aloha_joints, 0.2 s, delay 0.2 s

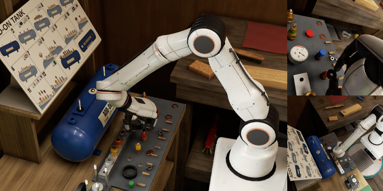R joints 3 28 109 -51 88 124, 488 -128 83, 0 1 -100, -75 -66 0, 7, tips 24 45 154, 25 85 156, 9 63 92, -14 59 82, -31 59 74. Torso joints 490. Base. Camera 187 1088 1263, 18 -76 -63, -97 -24 1
[0.045, 0.481, 1.896, -0.893, 1.530, 2.171, 0.05, 0.024, 0.045, 0.154, 0.025, 0.085, 0.156, 0.009, 0.063, 0.092, -0.014, 0.059, 0.082, -0.031, 0.059, 0.074, 0.490, 0.000, 0.000, 0.000]

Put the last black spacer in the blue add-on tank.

[0.093, 0.374, 1.832, -1.078, 1.480, 1.778, 0.00, 0.025, 0.049, 0.154, 0.026, 0.081, 0.155, 0.009, 0.063, 0.092, -0.015, 0.060, 0.082, -0.030, 0.058, 0.074, 0.490, 0.000, 0.000, 0.000]
